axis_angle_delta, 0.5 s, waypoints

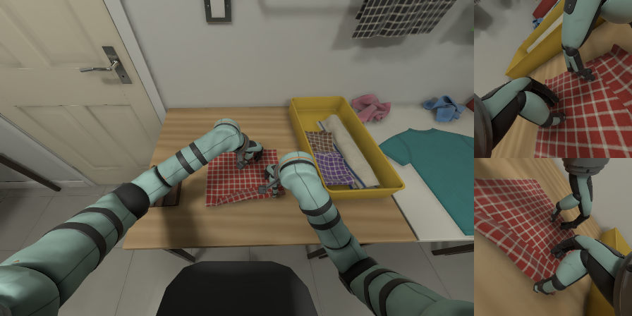R 409 -113 34, -17 -3 -99, 98 14 -17, 62, tips 12 2 105, 18 77 106, 3 77 105. L 512 -59 32, 0 0 -100, -54 84 1, 22, tips 13 -22 104, 18 -56 105, 4 -57 105. Base. Head 0 46. Camera 143 -1 550, 59 0 -81, 0 -100 0

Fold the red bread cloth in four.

right position: -0.4 0.2 -1.0; rotation: -0.22 0.98 0.01 0.4; gripper: 6.9; thumb: 0.0 -0.4 0.0; index: 0.0 0.4 0.0; middle: 0.1 0.4 0.0
left position: 1.0 -1.6 -1.7; rotation: -0.14 -0.17 -0.98 3.0; gripper: 2.3; thumb: 0.0 0.1 0.0; index: 0.0 -0.1 0.0; middle: 0.0 0.0 0.0
base: 0.0 0.0 0.0
